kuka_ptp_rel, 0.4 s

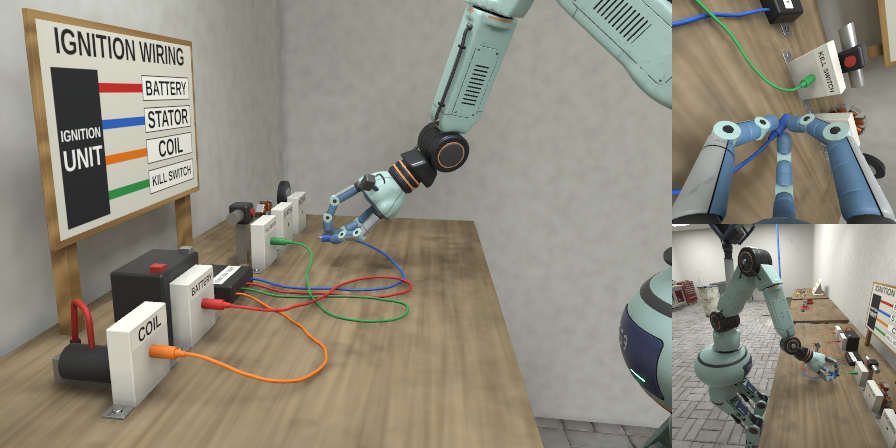R joints 29 32 120 -54 -38 85, 535 -186 60, 76 9 -64, 43 -81 39, 13, tips 0 -16 146, 11 6 144, -13 8 145. Torso joints 276. Base. Camera 363 813 317, 16 -96 -23, -99 -17 0

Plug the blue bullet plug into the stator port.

PTP_REL {A1 4.41, A2 -2.10, A3 -6.75, A4 -12.27, A5 3.76, A6 14.43}
GRIP(10.8)
